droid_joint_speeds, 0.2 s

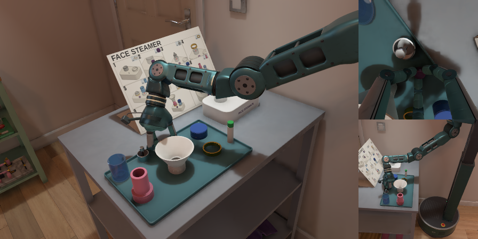R joints -37 51 42 40 -93 91, 475 386 23, 0 0 -100, 62 -78 0, 16, tips 0 -13 150, 16 9 152, -15 9 152. Torso joints 631. Base. Camera -226 585 601, 78 -30 -55, -41 -91 -9

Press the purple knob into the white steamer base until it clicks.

[0.01, -0.01, 0.11, 0.00, -0.08, 0.06, 0.74, 0.000, -0.010, 0.007, 0.000, 0.000, 0.000, 0.000, 0.000, 0.000, 0.000, 0.000, 0.000, 0.00]
